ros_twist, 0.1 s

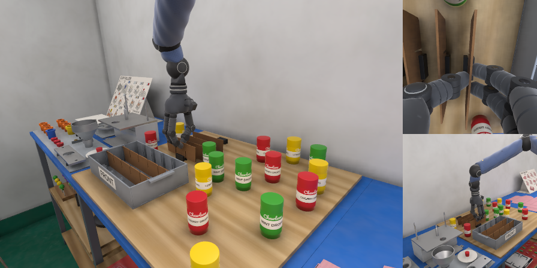R 734 123 82, -6 -1 -100, -98 -17 6, 0, tips 0 -11 176, 15 10 177, -15 9 178. Base. Camera 373 -635 388, 49 81 -32, 85 -53 -5

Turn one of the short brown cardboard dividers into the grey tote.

twist: {linear: {x: -0.037, y: 0.003, z: 0.120}, angular: {x: -0.01, y: 0.00, z: -0.51}}
gripper: {position: 0.001}
thumb: {thumb_x: 0.000, thumb_y: 0.000, thumb_z: 0.000}
index: {index_x: 0.000, index_y: 0.000, index_z: 0.000}
middle: {middle_x: 0.000, middle_y: 0.000, middle_z: 0.000}
cmd_vel: {linear: {x: 0.000, y: 0.000}, angular: {z: 0.00}}
